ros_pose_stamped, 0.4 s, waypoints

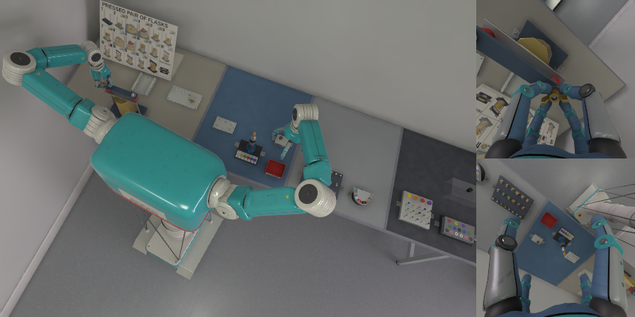R 338 -363 1281, 0 0 -100, 0 100 0, 126, tips 0 -73 123, 72 0 123, 0 72 123, -72 0 123. L 290 519 1061, -1 -1 -100, -100 -3 1, 22, tips 0 18 123, 18 0 123, 0 -18 123, -17 0 123. Base. Camera -293 -350 2419, 38 10 -92, 47 -88 10
right_pose: {position: {x: 0.3376, y: -0.3633, z: 1.2815}, orientation: {x: 0.000, y: -1.000, z: 0.000, w: 0.000}}
right_gripper: {position: 0.1261}
right_thumb: {thumb_x: 0.0000, thumb_y: -0.0726, thumb_z: 0.1232}
right_index: {index_x: 0.0724, index_y: 0.0000, index_z: 0.1233}
right_middle: {middle_x: 0.0000, middle_y: 0.0724, middle_z: 0.1233}
right_ring: {ring_x: -0.0724, ring_y: 0.0000, ring_z: 0.1233}
left_pose: {position: {x: 0.2903, y: 0.5186, z: 1.0607}, orientation: {x: 0.718, y: -0.696, z: -0.001, w: 0.005}}
left_gripper: {position: 0.0221}
left_thumb: {thumb_x: 0.0000, thumb_y: 0.0177, thumb_z: 0.1231}
left_index: {index_x: 0.0178, index_y: 0.0000, index_z: 0.1234}
left_middle: {middle_x: 0.0000, middle_y: -0.0179, middle_z: 0.1232}
left_ring: {ring_x: -0.0171, ring_y: 0.0000, ring_z: 0.1228}
base: {forward: 0.0000, left: 0.0000, turn_left: 0.000}

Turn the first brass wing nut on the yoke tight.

right_pose: {position: {x: 0.3381, y: -0.3633, z: 1.2813}, orientation: {x: 0.000, y: -1.000, z: 0.000, w: 0.000}}
right_index: {index_x: 0.0723, index_y: 0.0000, index_z: 0.1233}
right_ring: {ring_x: -0.0723, ring_y: 0.0000, ring_z: 0.1233}
left_pose: {position: {x: 0.2925, y: 0.5183, z: 1.0822}, orientation: {x: 0.740, y: -0.673, z: 0.000, w: 0.005}}
left_gripper: {position: 0.0223}
left_thumb: {thumb_x: 0.0000, thumb_y: 0.0182, thumb_z: 0.1233}
left_index: {index_x: 0.0173, index_y: 0.0000, index_z: 0.1235}
left_middle: {middle_x: 0.0000, middle_y: -0.0180, middle_z: 0.1232}
left_ring: {ring_x: -0.0171, ring_y: 0.0000, ring_z: 0.1229}
base: {forward: 0.0001, left: 0.0001, turn_left: -0.001}
